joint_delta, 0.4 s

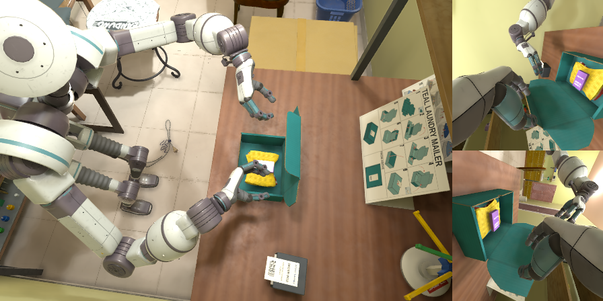R joints 62 29 -11 114 67 -62 -89, 812 -150 978, 90 16 -41, -14 99 7, 56, tips 21 20 153, 30 96 154, 6 96 155. L joints 95 46 -43 111 80 -56 -64, 803 93 1091, 79 -18 -59, 18 98 -6, 55, tips 22 -20 153, 30 -96 154, 6 -96 154. Torso joints 352. Base. Camera 750 -447 1881, -8 41 -91, 99 12 -3

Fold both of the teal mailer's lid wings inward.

R554526543378742405396499t500500500 L358545604433757547203501t500501500i500500500m500500500 B500500500
